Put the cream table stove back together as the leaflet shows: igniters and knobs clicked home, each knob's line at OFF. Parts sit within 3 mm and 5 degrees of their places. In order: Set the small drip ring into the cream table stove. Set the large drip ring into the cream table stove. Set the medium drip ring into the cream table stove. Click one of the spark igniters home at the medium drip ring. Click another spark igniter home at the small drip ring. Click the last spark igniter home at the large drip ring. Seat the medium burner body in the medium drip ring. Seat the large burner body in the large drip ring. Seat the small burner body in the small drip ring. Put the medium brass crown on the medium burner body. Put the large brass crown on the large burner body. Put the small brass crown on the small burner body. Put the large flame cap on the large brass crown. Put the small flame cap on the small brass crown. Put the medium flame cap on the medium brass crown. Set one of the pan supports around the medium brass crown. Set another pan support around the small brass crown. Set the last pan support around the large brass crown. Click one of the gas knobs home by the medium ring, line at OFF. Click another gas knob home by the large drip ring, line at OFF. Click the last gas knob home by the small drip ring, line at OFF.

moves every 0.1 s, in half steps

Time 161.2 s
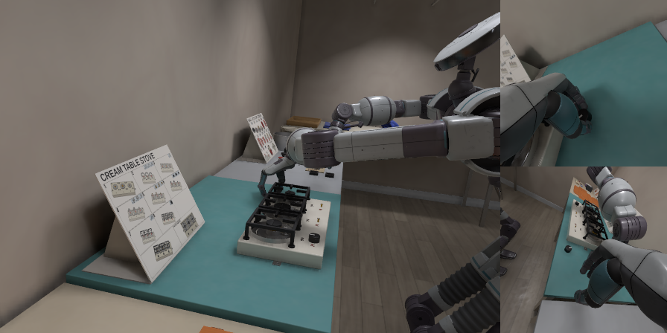C514 R604594686500600501444501417041t521527653i530589655m506589654e724523721 L536625652501600501596499527027t522466654i530418655m506420655e561552545

Lt501487496i500507497m500502498
Lt502475492i500514495m501505497
Lt503471489i500518494m501509496
Lt503473490
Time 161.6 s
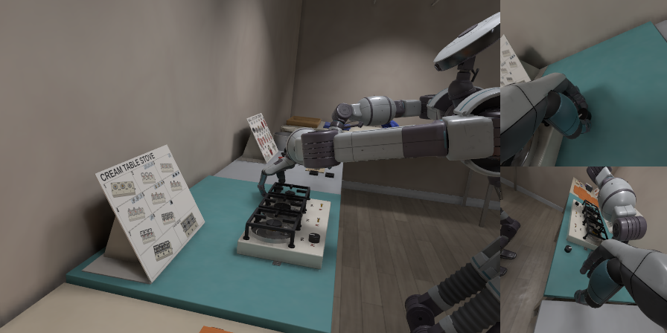C514 R604594686500600501444501417041t521527653i530589655m506589654e724523721 L536625652501600501596499527024t522463652i530418654m506418654e561552545

L500498500t503472490i499521493m500512496
L500486500i499521494
L500470500
L501442498500502500500
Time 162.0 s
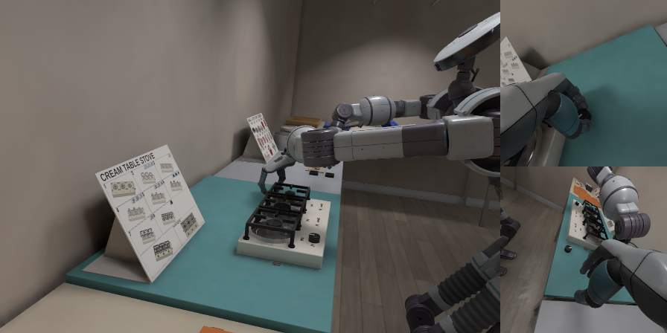C514 R604594686500600501444501417041t521527653i530589655m506589654e724523721 L536621652501600501596499527024t522463652i530418654m505419654e561551544

L504420491500506500500e484456481
L510404475500518500500e473442455
L518404456498532499500e466438429
L525414435498546499500e464448393
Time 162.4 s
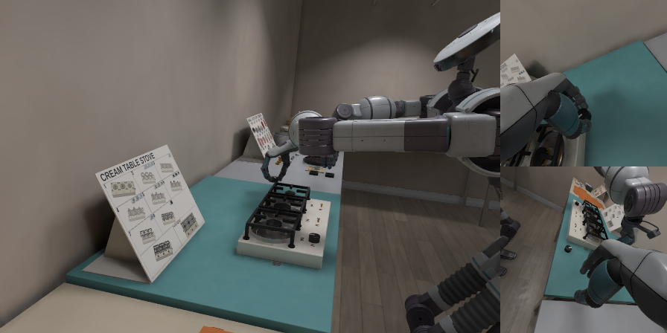C514 R604594687500600501444500417041t521527653i530589655m506589654e724523721 L539602646500600500599500512024t522463652i530418654m505419654e556541536

L533428421499556497500e467452371
L535454413499562497500e475464357
L535478410499566497500e484476353
L535496410499566497500e494490353
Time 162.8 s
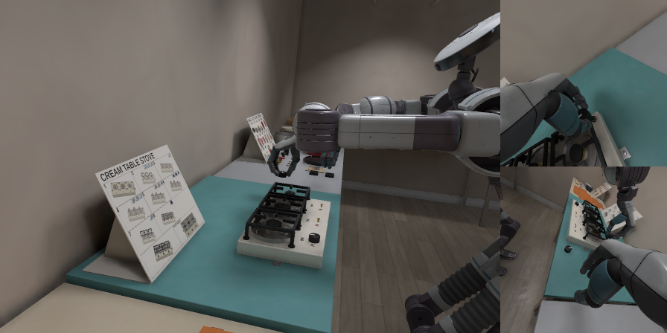C514 R604594686500600501444501417041t521527653i530589655m506589654e724523721 L545594629499600500595501469024t522463652i530418654m505420654e550533509

L535500410499564497500e503492354
L537500411501564496500e512492358
L537500411501564496500e521492357
L536500408501566496500e529492362
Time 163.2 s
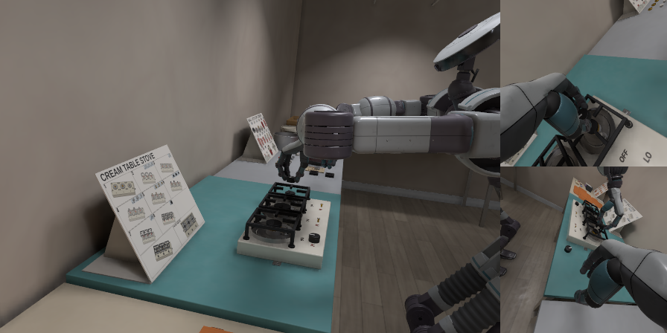C514 R604594686500600501444500417041t521527653i530589655m506589654e724523721 L552593611499600500572501431024t522463652i530418654m505420654e552531481

L535500410499566497500e534488368
L535502410501566496500e540486377
L537500411501564496500e544482387
L537500411501564496500
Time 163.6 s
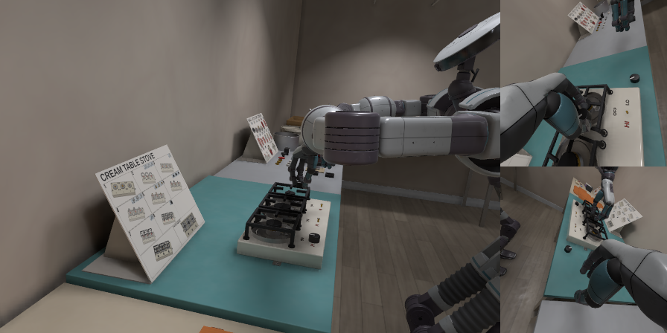C514 R604594686500600501444501417041t521527653i530589655m506589654e724523721 L560593593499600500534500406024t522463652i530419654m505420654e559528456

L537500411501564496500
L534502412501564496500
L534506412499564497500
L534520414498564496500
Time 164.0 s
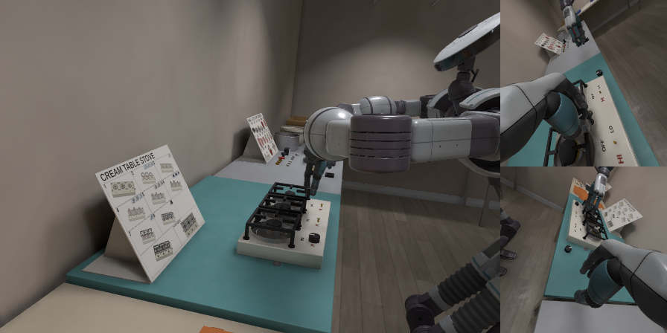C514 R604594686500600501444501417041t521527653i530589655m506589654e724523721 L566594575498600500490500400024t522463652i530419654m505420654e568527438

L533536421498560496500e534518450
L525554435498548496500e524526468
L517560454498534496500e515528481
L510554475498518496500e505526496
